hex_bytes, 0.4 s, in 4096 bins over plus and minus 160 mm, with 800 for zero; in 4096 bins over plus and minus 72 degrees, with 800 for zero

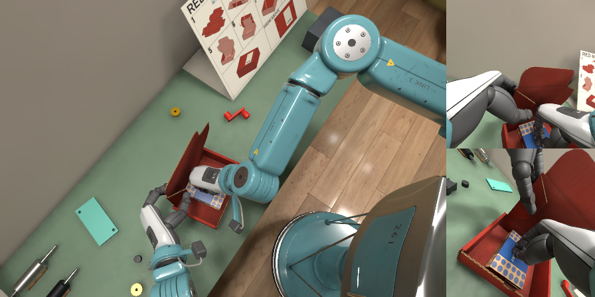R -39 729 138, 2 100 -2, -91 2 42, 0, tips 14 45 122, 22 47 124, 5 48 124. L -104 643 112, 35 58 74, 89 4 -45, 21, tips 15 -26 125, 21 -62 125, 4 -61 125. Base. Camera 770, 0 95 32, 100 0 0

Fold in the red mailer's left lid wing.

800800800800800800FFF80080080080080080080080080080C7E580F8218007EBFFF8087A07EB8008237F48008177F4800800800
